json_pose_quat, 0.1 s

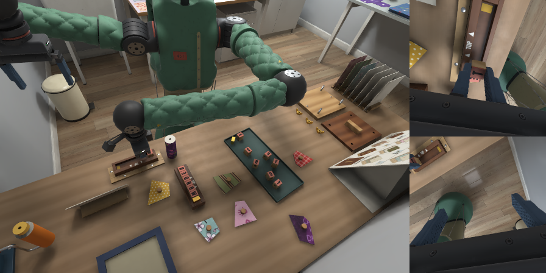R 537 -471 304, 0 0 -100, 0 -100 0, 110. L 645 -260 69, -17 -5 -98, -95 -25 18, 23. Base. Camera 1091 -162 673, -61 18 -78, 22 97 5
{"right": {"position": [0.537, -0.471, 0.304], "rotation": [0.000, -1.000, 0.000, 0.000], "gripper": 0.110}, "left": {"position": [0.645, -0.260, 0.069], "rotation": [0.070, 0.789, -0.608, -0.054], "gripper": 0.023}, "base": [0.000, 0.000, 0.000]}

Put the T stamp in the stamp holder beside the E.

{"left": {"position": [0.645, -0.259, 0.062], "rotation": [0.070, 0.790, -0.607, -0.053], "gripper": 0.018}}
